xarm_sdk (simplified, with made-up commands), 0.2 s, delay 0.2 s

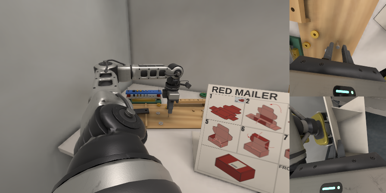R 242 -111 174, -46 35 -81, 87 0 -49, 3. L 330 510 63, 0 0 -100, -29 -96 0, 28. Base. Head 74 29. Camera 66 87 405, 25 84 -48, 96 -28 0
right.set_servo_cartesian([241.6, -110.7, 174.1, -148.7, -17.6, 79.7])
right.set_gripper_position(21)
left.set_servo_cartesian([329.8, 509.7, 62.6, 179.9, 0.0, -16.9])
left.set_gripper_position(215)
base.move(0.0, 0.0, 0.0)
head.move(73.6, 28.8)

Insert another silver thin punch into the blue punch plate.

right.set_servo_cartesian([241.6, -110.8, 175.3, -148.3, -17.5, 79.6])
right.set_gripper_position(0)
left.set_servo_cartesian([329.6, 509.6, 62.6, 179.9, 0.0, -16.9])
left.set_gripper_position(0)
